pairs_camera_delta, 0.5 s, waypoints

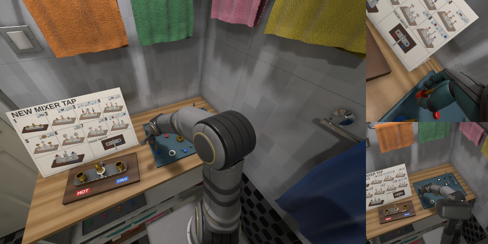R -153 87 721, 0 72 70, -56 -58 60, 13, tips 13 24 104, 20 49 105, 4 49 105. Base. Camera 624, 0 -72 -69

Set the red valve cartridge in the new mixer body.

position x=-178 y=+31 z=-112 rotation rx=-0.3 ry=-15.8 rz=-15.4 grip=-13 thumb thumb_x=+2 thumb_y=+17 thumb_z=-6 index index_x=-2 index_y=-10 index_z=-4 middle middle_x=+0 middle_y=-9 middle_z=-4 | base forward=+0 left=+0 turn_left=+0.0
